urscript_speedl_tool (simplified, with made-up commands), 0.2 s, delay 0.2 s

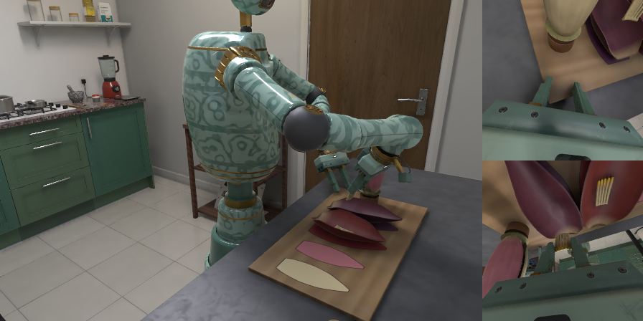R 313 401 869, -32 87 38, -76 1 -65, 32. L 329 486 1052, 27 76 -59, -91 0 -41, 40. Base. Camera 512, -1 34 94, 100 4 0

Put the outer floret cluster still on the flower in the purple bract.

right: speedl(in_tool([0.005, 0.002, 0.014, -0.12, -0.06, -0.25]), a=5)
right: rq_move(184)
left: speedl(in_tool([0.000, 0.000, 0.000, 0.00, 0.00, 0.00]), a=5)
left: rq_move(163)
set_base([0.000, 0.000, 0.00])
